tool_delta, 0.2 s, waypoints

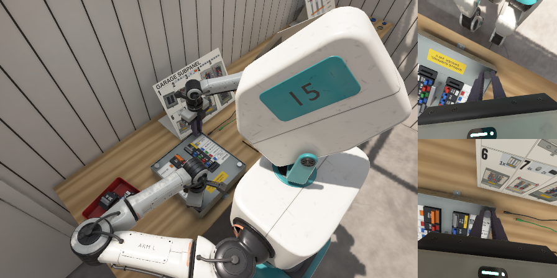R -67 859 691, 0 100 0, 65 0 76, 20. L -49 860 339, 0 100 0, -15 0 -99, 21. Base. Camera 946, -1 80 60, 100 1 0

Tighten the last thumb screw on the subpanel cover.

R500500499500500559494 L500500500500500559494
